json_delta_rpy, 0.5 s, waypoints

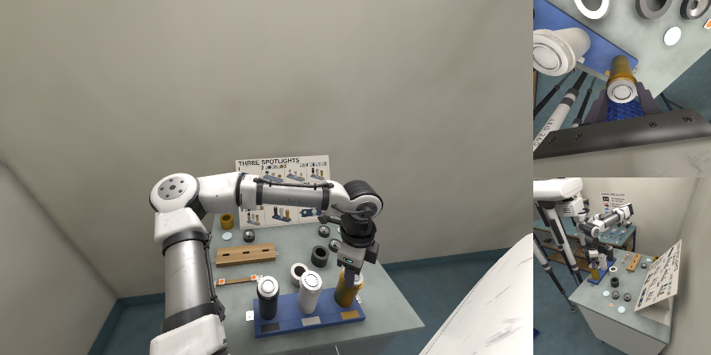R 372 -366 1043, -16 -8 -98, 39 -92 1, 48. Base. Camera 248 -44 1487, 75 -42 -51, -49 -87 0

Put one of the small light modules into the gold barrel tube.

{"arm": {"position": {"x": 0.0, "y": 0.0, "z": 5.4}, "grip": 0.57}}
